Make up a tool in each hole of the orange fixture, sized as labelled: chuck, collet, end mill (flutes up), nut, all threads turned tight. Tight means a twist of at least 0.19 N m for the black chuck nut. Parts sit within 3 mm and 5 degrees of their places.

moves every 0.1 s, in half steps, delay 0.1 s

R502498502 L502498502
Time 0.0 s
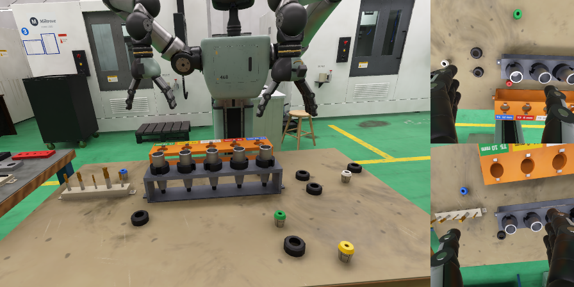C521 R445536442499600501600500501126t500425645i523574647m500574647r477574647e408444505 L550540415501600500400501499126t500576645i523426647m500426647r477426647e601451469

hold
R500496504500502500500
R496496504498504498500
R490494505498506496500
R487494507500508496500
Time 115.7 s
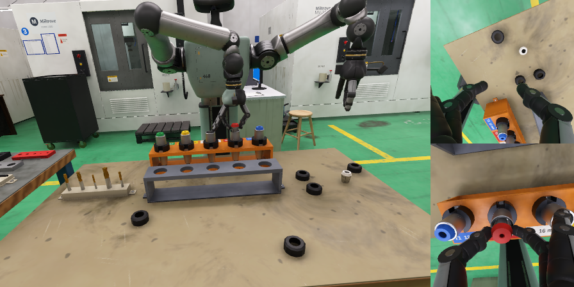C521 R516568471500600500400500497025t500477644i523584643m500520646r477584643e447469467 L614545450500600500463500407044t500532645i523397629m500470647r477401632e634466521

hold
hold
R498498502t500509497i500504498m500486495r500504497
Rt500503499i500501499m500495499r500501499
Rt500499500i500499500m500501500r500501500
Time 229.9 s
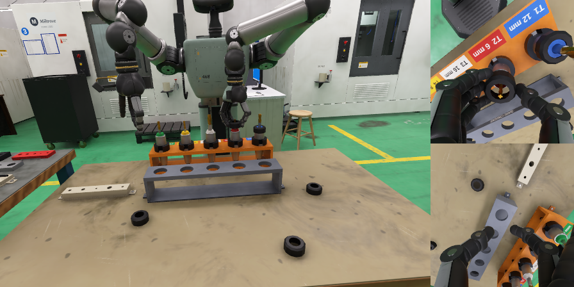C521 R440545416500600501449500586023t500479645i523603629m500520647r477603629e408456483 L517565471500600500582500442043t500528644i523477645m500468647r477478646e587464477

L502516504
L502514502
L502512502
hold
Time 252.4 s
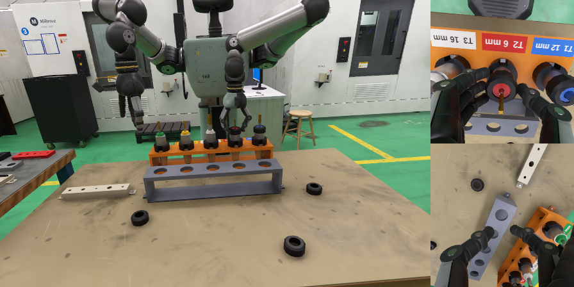C521 R440545416500600501449500586023t500479645i523603629m500520647r477603629e408456483 L517570472499600500600501505046t500531645i523472646m500468647r477472646e586468474

L502500502500550500500i500508498m500514497r500508498
L500498500498584500500t500478493i500511498m500521496r500511498
L500498500498598500500m500522495e492486505
L500498502498602500500i500508499m500522495
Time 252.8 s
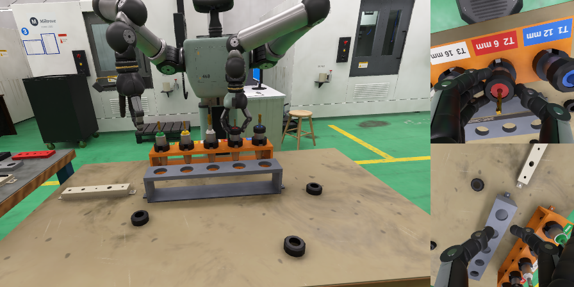C521 R440545416500600501449500586023t500479645i523603629m500520647r477603629e408456483 L517570471499600500595501469043t500527644i523477645m500467647r477476645e586467475

L500498502500602500500i500506499
L500498502500602498500t500478492e488486503
L498498502498604500500
L498498502498604500500e488484505
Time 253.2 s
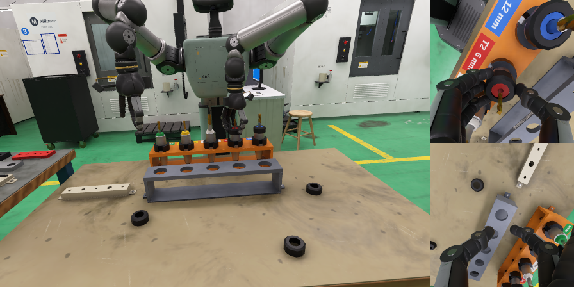C521 R440545416500600501449500586023t500479645i523603629m500520647r477603629e408456483 L517570471500600501547501412043t500528644i523478645m500468647r477477646e584464476

L500498504498602500500
L498498504498602500500
L498498504500602500500e488486505
L500498504500602500500
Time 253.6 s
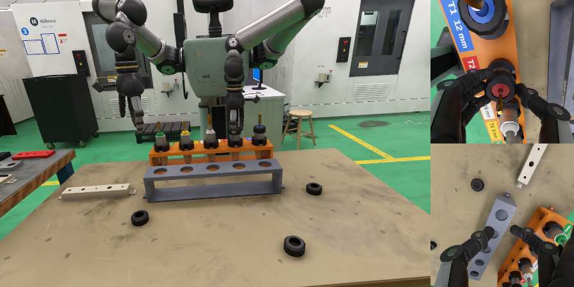C521 R440545416500600501449500586023t500479645i523603629m500520647r477603629e408456483 L517570471500600500480500402043t500528644i523478645m500468647r477477646e582461477

L500498504498604500500
L501498506498598500500e491486507
L501498506498576502500
L500498504500554502500
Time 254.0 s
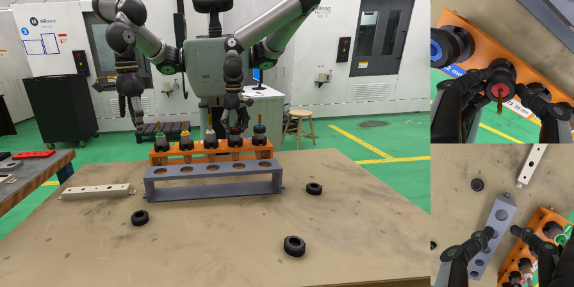C521 R440545416500600501449500586023t500479645i523603629m500520647r477603629e408456483 L516570471501600500413501451043t500528644i523478645m500468647r477477646e580458478

L502498504500542500500
L502498504498540500500
L502498504498540502500e496492504
L502498504500540502500
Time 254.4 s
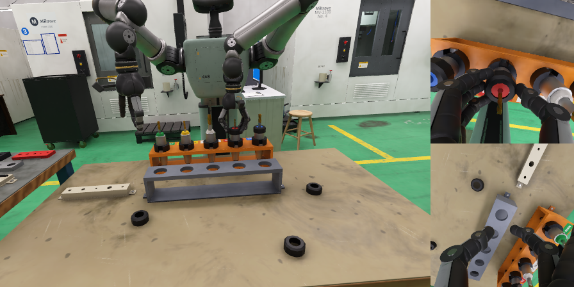C521 R440545416500600501449500586023t500479645i523603629m500520647r477603629e408456483 L516570472501600500401501486043t500528644i523478645m500468647r477477646e579456479

L502498504500540500500
L502498504500540500500
L502498504500542502500
L502498504500540502500
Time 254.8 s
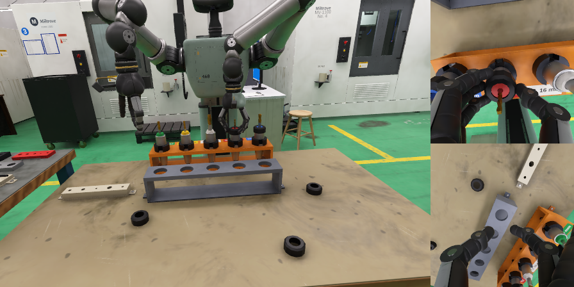C521 R440545416500600501449500586023t500479645i523603629m500520647r477603629e408456483 L516570472501600500401501516043t500528644i523478645m500468647r477477646e578454480

L502498504500530500500
L502498504500520500500
L502498502500496500500
hold
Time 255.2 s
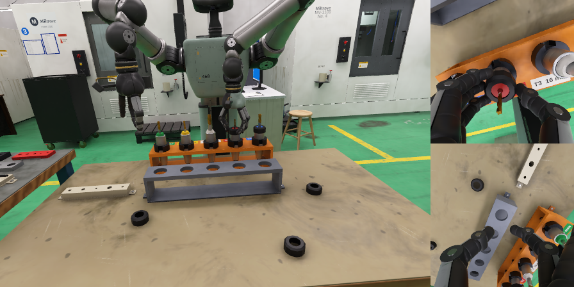C521 R440545416500600501449500586023t500479645i523603629m500520647r477603629e408456483 L516570472501600500408501538043t500528644i523478646m500468647r477477646e577454480

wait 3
Lt500484495i500504498m500515497r500506498
Lt500495499i500501500m500504500r500502500
Lt500501500i500499500m500499500r500499500
hold
Li500499500m500499500r500499500
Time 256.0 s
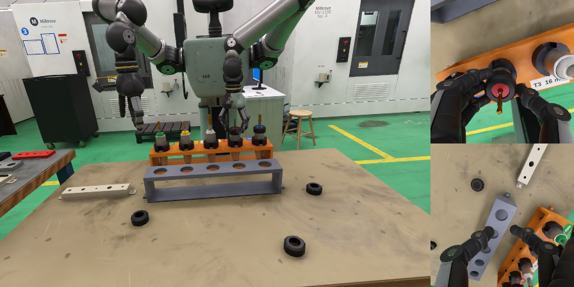C521 R440545416500600501449500586023t500479645i523603629m500520647r477603629e408456483 L516570472501600500406501534045t500530645i523478646m500467647r477476646e577454480

Lt500500499i500499500m500499500r500499500
Lt500503500i500496500m500497500r500496500
L500496502t500507500i500489500m500494500r500490500
L500472502t500511501i500484501m500491500r500487501
L502446502t500508501i500488501m500494500
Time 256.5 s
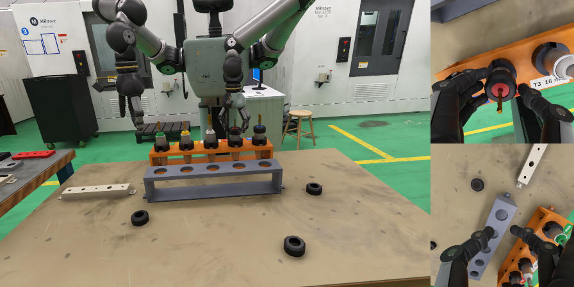C521 R440545416500600501449500586023t500479645i523603629m500520647r477603629e408456483 L516569472501600500406501534055t500534644i523470646m500462647r477469646e577454480

L506426499500496502500m500498499
L512420495500490502500m500501500
L534452475500478500500m500502500e533482527
L556496456500466500500m500503500e535506509
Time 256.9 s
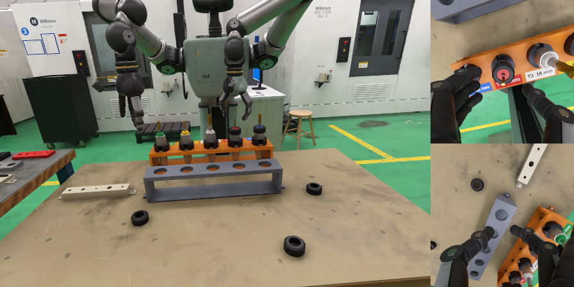C521 R440545416500600501449500586023t500479645i523603629m500520647r477603629e408456483 L517556471500600500405500530064t500540645i523461647m500458646r477462647e583447487

L565518447502460500500m500502500
L567526447502458500500
L565526449500458498500
L561526452498460498500
